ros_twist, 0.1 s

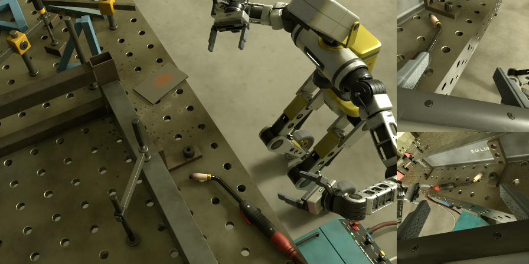R 410 -112 292, 62 70 -34, 59 -71 -39, 110. L 442 376 127, 35 -83 -43, -94 -33 -11, 102. Camera 933 871 1354, -22 -54 -81, -89 45 -6

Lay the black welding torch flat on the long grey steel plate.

right_twist: {linear: {x: 0.000, y: 0.000, z: 0.000}, angular: {x: 0.00, y: 0.00, z: 0.00}}
right_gripper: {position: 0.110}
left_twist: {linear: {x: 0.100, y: 0.074, z: -0.047}, angular: {x: 0.55, y: 0.27, z: -0.15}}
left_gripper: {position: 0.094}
